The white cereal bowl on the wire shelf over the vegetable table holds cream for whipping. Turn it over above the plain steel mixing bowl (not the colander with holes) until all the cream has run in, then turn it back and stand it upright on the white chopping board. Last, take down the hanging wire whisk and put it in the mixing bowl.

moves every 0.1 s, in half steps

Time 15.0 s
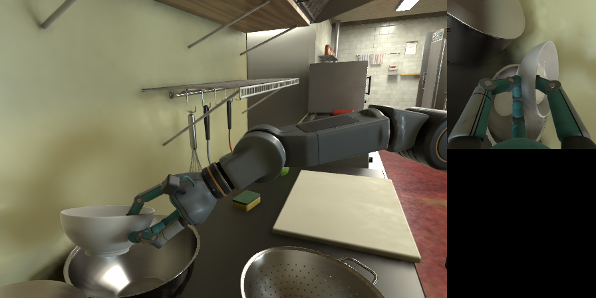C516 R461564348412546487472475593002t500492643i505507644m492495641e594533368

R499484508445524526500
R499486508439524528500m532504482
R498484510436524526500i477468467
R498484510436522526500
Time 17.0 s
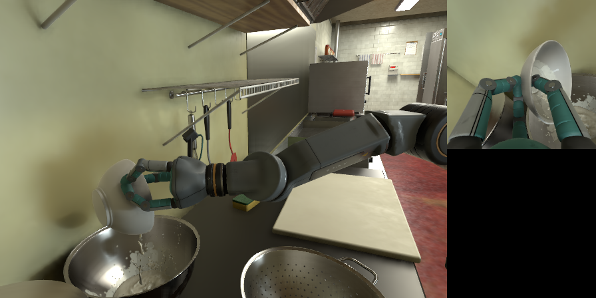C516 R455548364400504509507592539000t500492643i505506644m492497641e595531369

R512482527449522512500
R518486528447524516500i477468468
R525492528444528517500m531504482
R528494530443530521500
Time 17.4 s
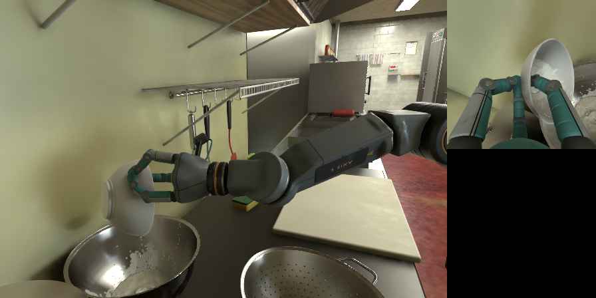C516 R458547368402501521503599510000t500492643i506506644m493497641e595530368

R531496529444530523500i477468468
R532498527446530524500
R532498527447528527500
R530498526448526527500
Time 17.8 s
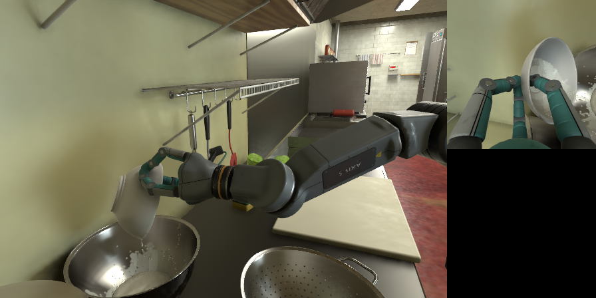C516 R462547373407498536490597480000t500492643i506506644m493498641e596530365

R526498525454524525500
R523498521462520522500
R519496517472516518500
R514496513481512513500
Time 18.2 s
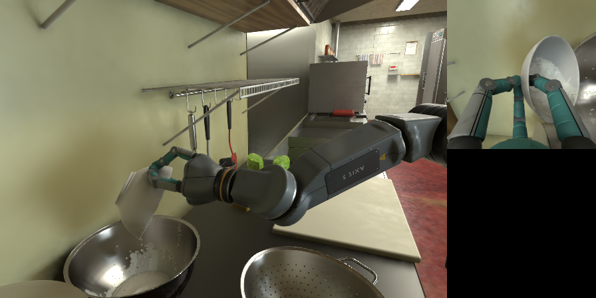C516 R465547376412497547477590462000t500492643i506505644m493498641e596531363

Ri477469468
hold
hold
R504496502499500502500
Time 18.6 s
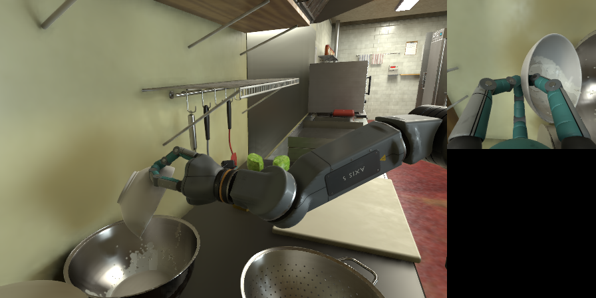C516 R466547377413496549474588460000t500492643i507505644m493498641e596531363

Rm530502482
hold
Ri476470469
hold
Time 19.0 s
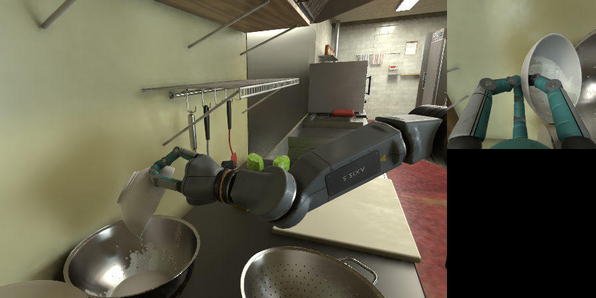C516 R466547377413496549474588460000t500492643i507505644m493498641e596531363

hold
hold
hold
hold
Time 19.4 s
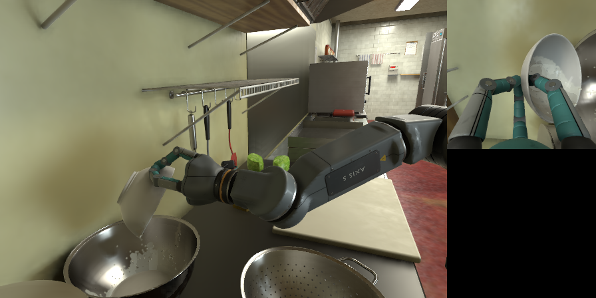C516 R466547377413496549474588460000t500492643i507505644m493498641e596531363

hold
hold
hold
hold
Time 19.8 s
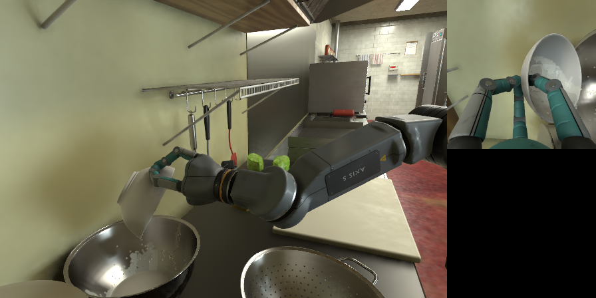C516 R466547377413496549474588460000t500492643i507505644m493498641e596531363

Rm529501482
hold
hold
hold
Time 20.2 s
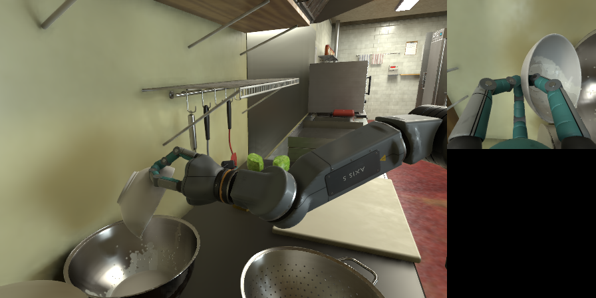C516 R466547377413496549474588460000t500492643i507505644m493498641e596531363

hold
hold
hold
hold
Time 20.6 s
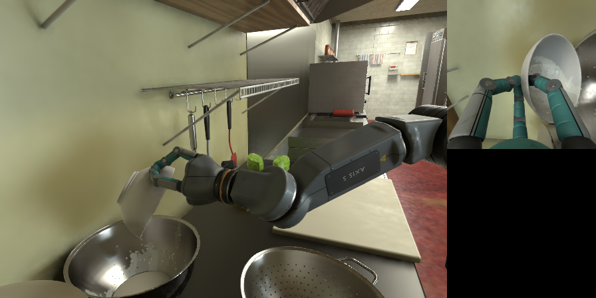C516 R466547377413496549474588460000t500492643i507505644m493498641e596531363

hold
hold
hold
hold
